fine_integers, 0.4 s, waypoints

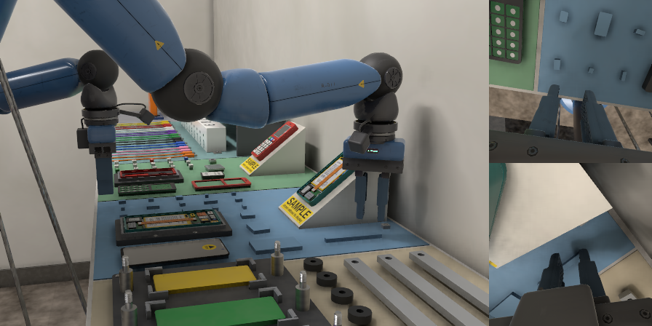R 624 -98 35, 0 0 -100, 85 -52 0, 23. L 187 162 39, 0 0 -100, 1 -100 0, 30. Base. Camera 224 -891 314, 22 95 -22, 97 -23 0
62355,-9820,3507,27367,15397,-70,2300,18677,16207,3903,31374,185,19,3000,0,0,0

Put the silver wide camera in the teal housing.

63851,-10140,3296,27097,15872,-73,2300,18632,16209,3918,31372,185,16,3000,12,23,3
